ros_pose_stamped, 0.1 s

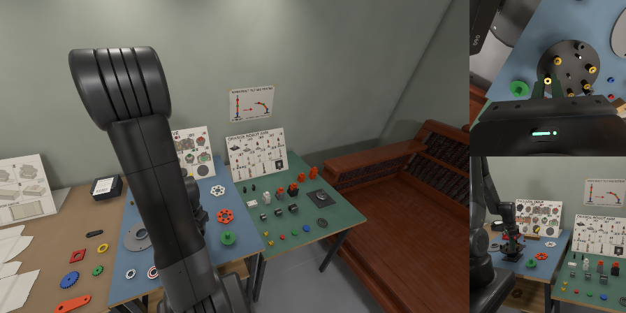R 339 -20 102, 1 0 -100, 71 71 1, 13. Base. Camera -86 -29 740, 77 -27 -58, -33 -94 0
pose: {position: {x: 0.3392, y: -0.0197, z: 0.1024}, orientation: {x: 0.383, y: 0.924, z: 0.002, w: 0.003}}
gripper: {position: 0.0126}
base: {forward: 0.0000, left: 0.0000, turn_left: 0.000}

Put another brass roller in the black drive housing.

pose: {position: {x: 0.3388, y: -0.0202, z: 0.0969}, orientation: {x: 0.383, y: 0.924, z: 0.002, w: 0.003}}
gripper: {position: 0.0000}
base: {forward: 0.0000, left: -0.0001, turn_left: 0.000}
